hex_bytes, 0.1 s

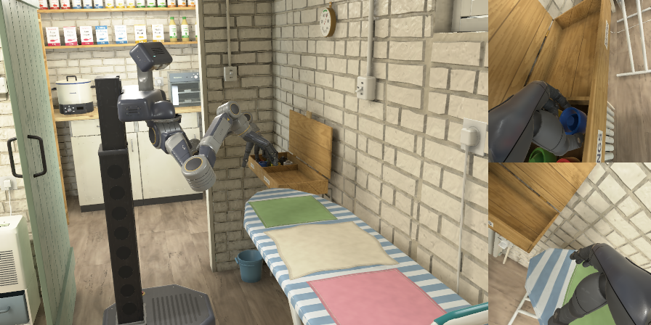R 42 473 1718, 0 100 0, 97 0 23, 96, tips 15 -12 123, 21 106 124, 4 106 125, -13 107 122, -28 104 102. L 76 613 2218, 0 100 0, -75 0 67, 26, tips 15 -19 124, 15 -74 125, 7 -45 63, -10 -42 56, -22 -41 51. Base. Camera 651, -1 26 96, 100 3 0

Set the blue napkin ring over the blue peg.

8008008008008008000008008008008008008008008008008008008008008008007FA801815800800800E3E800800800800800800800800800800800800800800800800800800
